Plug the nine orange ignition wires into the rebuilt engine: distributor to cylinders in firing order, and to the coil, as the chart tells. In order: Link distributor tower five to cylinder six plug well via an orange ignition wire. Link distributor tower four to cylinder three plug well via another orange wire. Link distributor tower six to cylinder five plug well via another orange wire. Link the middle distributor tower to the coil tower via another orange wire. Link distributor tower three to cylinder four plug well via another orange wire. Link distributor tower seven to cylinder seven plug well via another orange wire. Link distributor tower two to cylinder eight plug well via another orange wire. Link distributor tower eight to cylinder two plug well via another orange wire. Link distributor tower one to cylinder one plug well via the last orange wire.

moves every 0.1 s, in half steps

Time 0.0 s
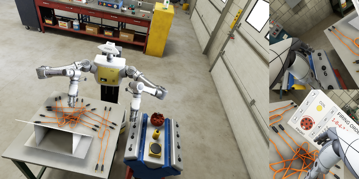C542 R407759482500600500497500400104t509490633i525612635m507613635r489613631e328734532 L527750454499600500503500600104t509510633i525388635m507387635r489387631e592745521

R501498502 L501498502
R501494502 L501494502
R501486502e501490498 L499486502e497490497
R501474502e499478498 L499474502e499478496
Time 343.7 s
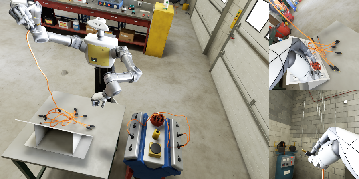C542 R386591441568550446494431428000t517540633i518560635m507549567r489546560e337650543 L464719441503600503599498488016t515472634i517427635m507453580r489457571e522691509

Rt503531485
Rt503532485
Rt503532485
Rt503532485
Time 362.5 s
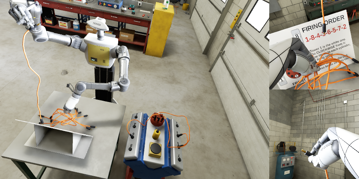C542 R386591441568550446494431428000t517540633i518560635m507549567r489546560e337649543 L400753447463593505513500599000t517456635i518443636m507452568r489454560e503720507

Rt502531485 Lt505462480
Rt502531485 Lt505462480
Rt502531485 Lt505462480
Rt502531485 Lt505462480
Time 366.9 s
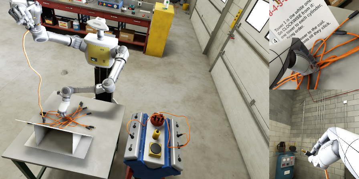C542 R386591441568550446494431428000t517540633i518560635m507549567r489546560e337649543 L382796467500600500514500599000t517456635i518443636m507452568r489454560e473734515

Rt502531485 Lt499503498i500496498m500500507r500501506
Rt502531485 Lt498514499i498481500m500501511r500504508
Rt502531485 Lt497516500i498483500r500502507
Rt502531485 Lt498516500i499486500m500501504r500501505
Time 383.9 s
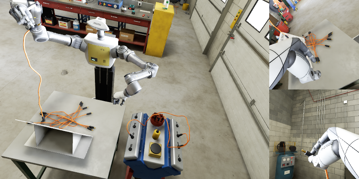C542 R387591441568550446494431428000t517540633i518560635m507549567r489546560e337649543 L497729459503600503599497489016t515472634i516427635m507453580r489457572e558689529

Rt504531485
Rt504531485
Rt504531485
Rt504531485
Rt504531485
Rt504531485
Rt504531485
Rt504531485
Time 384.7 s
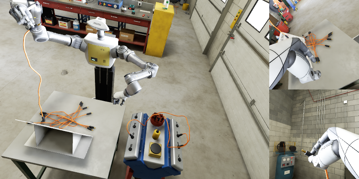C542 R387591441568550446494431428000t517540633i518560635m507549567r489546560e337649543 L497729459503600503599497489016t515472634i516427635m507453580r489457572e558689529

Rt504531485
Rt504531485
Rt504531485
Rt504531485
Rt504531485
Rt504531485
Rt504531485
Rt504531485
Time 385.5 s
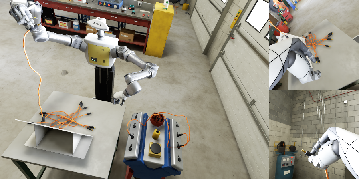C542 R387591441568550446494431428000t517540633i518560635m507549567r489546560e337649543 L497729459503600503599497489016t515472634i516427635m507453580r489457572e558689529

Rt504531485
Rt504531485
Rt504531485
Rt504531485
Rt504531485
Rt504531485
Rt504531485
Rt504531485
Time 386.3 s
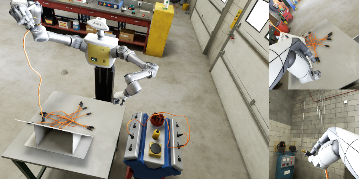C542 R387591441568550446494431428000t517540633i518560635m507549567r489546560e337649543 L497729459503600503599497489016t515472634i516427635m507453580r489457572e558689529

Rt504531485
Rt504531485
Rt504531485
Rt504531485
Rt504531485 B496503500
Rt504531485 B485509501
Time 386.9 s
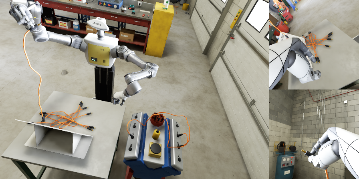C542 R387591441568550446494431428000t517540633i518560635m507549567r489546560e337649544 L497729459503600503599497489016t515472634i516427635m507453580r489457572e558689529

Rt504531485 B473516502
Rt504531485 B469519502
Rt504531485 L509492512 B474516501
Rt504531485
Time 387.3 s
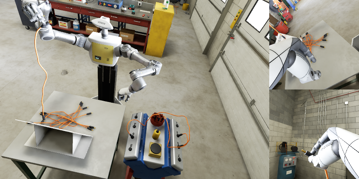C542 R397589454568550446495430429000t517540633i518560635m507549567r489546560e345649553 L507728471503600502599497489016t515472634i516427635m507453580r489457572e567689540

Rt504531485
Rt504531485
Rt504531485
Rt504531485
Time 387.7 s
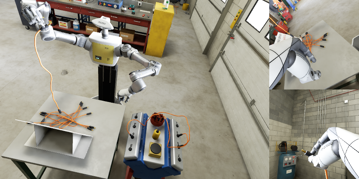C542 R394593448568550447494431427000t517540633i518560635m507549567r489546560e346650553 L505730468504600504599497489016t515472634i516427635m507453580r489457572e566690539

Rt504531485
Rt504531485
Rt504531485
R494508491t504531485
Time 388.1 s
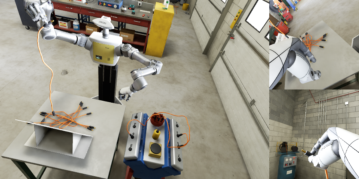C542 R398590453568550446495430428000t517540633i518560635m507549567r489546560e346649554 L508729471503600502599497489016t515472634i516427635m507453580r489457572e567689541

Rt504531485
Rt504531485
Rt504531485
Rt504531485
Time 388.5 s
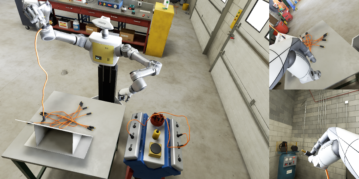C542 R396591451568550447495431428000t517540633i518560635m507549567r489546560e346650554 L507729470503600503599497489016t515472634i516427635m507453580r489457572e567689540

Rt504531485
Rt504531485
Rt504531485
R499500504t504531485 L498498501
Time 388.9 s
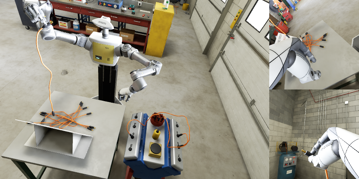C542 R397591452568550447495431428000t517540633i518560635m507549567r489546560e346650554 L507729470503600503599497489016t515472634i516427635m507453580r489457572e567689540

R505502511t504531485 L498498499
R513504517t504531485 L494496493
R524510523t504531485 L488496485
R536518528t504531485 L486498477
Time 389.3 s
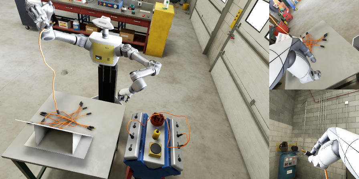C542 R399592454568550446495431428000t517540633i518560635m507549567r489546560e344651554 L506729468503600503599497489016t515472634i516427635m507453580r489457572e565690538

R550528534t504531485 L485498473
R561532542t504531485 L485498473
R569534550t504531485 L485496473
R574534555t504531485 L486498477
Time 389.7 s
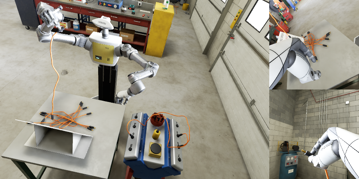C542 R409598460568550446494431428000t517540633i518560635m507549567r489546560e339656554 L503729462503600503599497489016t515472634i516427635m507453580r489457572e559690533

R579536556t504531485 L490498484
R578538554t504531485 L494496491
R578538552t504531485e505518488 L497496497
R578538554t504531485
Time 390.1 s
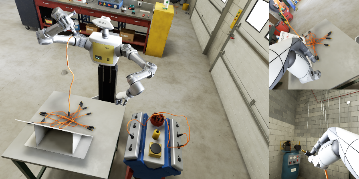C542 R427606472568550446494430428000t517540633i518560635m507549567r489546560e339661552 L502729458503600503599497489016t515472634i516427635m507453580r489457572e555690531

R578538554t504531485
R576538553t504531485 L499498504500500500500
R576538553t505531485
R576538553t505531485
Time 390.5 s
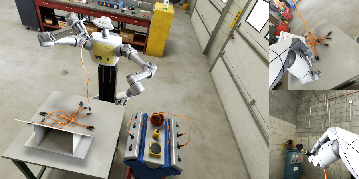C542 R443615483568550446494431428000t517540633i518560635m507549567r489546560e343663548 L502729458503600503599497489016t515472634i516427635m507453580r489457572e555690531

R576536553t505531485e535510476
R576536553t505531485e538506478
R576536555t505531485e543506476
R574538553t505531485e545508476
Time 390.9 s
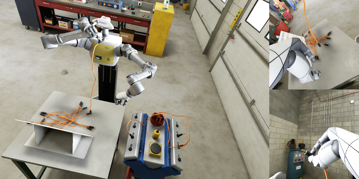C542 R459623494568550446494431428000t517540633i518560635m507549567r489546560e352664544 L502729458503600503599497489016t515472634i516427635m507453580r489457572e555690531

R565540545t505531485e544510478
R555540535t505531485e538514480
R542542526t505531485e530520482
R529542517t505531485e521526484
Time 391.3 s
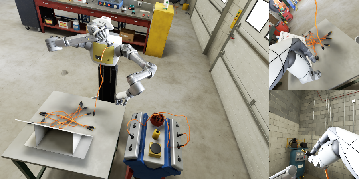C542 R472632501568550446494431428000t517540633i518560635m507549567r489546560e360666540 L502729458503600503599497489016t515472634i516427635m507453580r489457572e555690531

R518546506t505531485e511536485
R507548494t505531485e501540487
R498548484t505531485e493544489
R492548475t505531485e490546492
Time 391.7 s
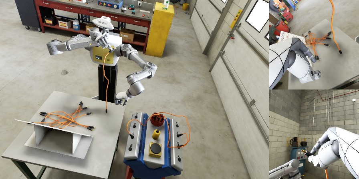C542 R474642500568550446495431428000t517540633i518560635m507549567r489546560e361673537 L502729458503600503599497489016t515472634i516427635m507453580r489457572e555690531

R490546468t505531485e488550493
R488546462t505531485e486548495
R488544455t505531485e486550495
R485540450499500498500t505531485e487548497
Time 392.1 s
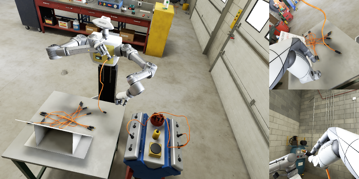C542 R473651493568550446495431428000t517540633i518560635m507549567r489546560e359682536 L502729458503600503599497489016t515472634i516427635m507453580r489457572e555690531

R483536444t505531485e491544498
R482534439t505531485e487542499
R481528435t505531485e496534499
R479522433t505531485e494530500
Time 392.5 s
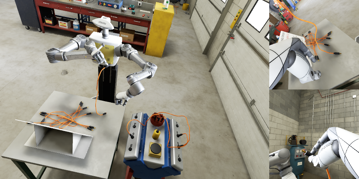C542 R470659478568550447495431428000t517540633i518560635m507549567r489546560e357690536 L502729458503600503599497489016t515472634i516427635m507453580r489457572e555690531

R478520429t505531485e498528499
R477518427t505531485e501526498
R480516431t505531485e505518497
R480514439t505531485e509520496
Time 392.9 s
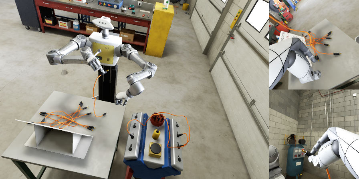C542 R466664462568550447495431428000t517540633i518560635m507549567r489546560e357693536 L502729458503600503599497489016t515472634i516427635m507453580r489457572e555690531

R484508453t505531485e511518495
R487506464t505531485e509512496
R490504478t505531485
R493500489t505531485
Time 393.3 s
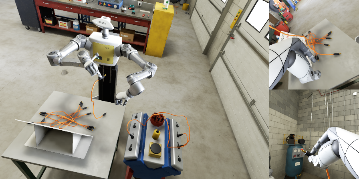C542 R464666453568550447495431428000t517540633i518560635m507549567r489546560e358695535 L502729458503600503599497489016t515472634i516427635m507453580r489457572e555690531

R495500497t505531485
Rt505531485
Rt505531485
Rt505531485
